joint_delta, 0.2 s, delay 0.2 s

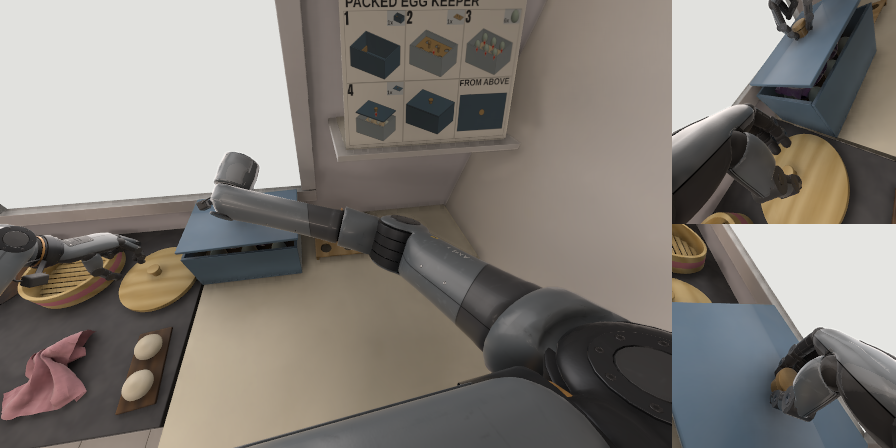R joints 64 7 -57 71 32 -69 43, 640 163 990, 2 -1 -100, 89 45 1, 17, tips 17 30 123, 25 63 125, 6 64 124, -14 43 56. L joints 4 65 2 98 84 -67 -30, 539 448 955, 0 -1 -100, -81 58 0, 39, tips 17 -19 123, 26 -74 125, 6 -75 124, -13 -41 67. Torso joints 703. Base. Camera 129 -15 1457, 66 -14 -74, -20 -98 0

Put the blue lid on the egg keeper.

R498474483445486547497485t503526491i499484495m500485492r500500500 L498500502502501500500499t500500500i500500500m500500500r500500500 B500500500
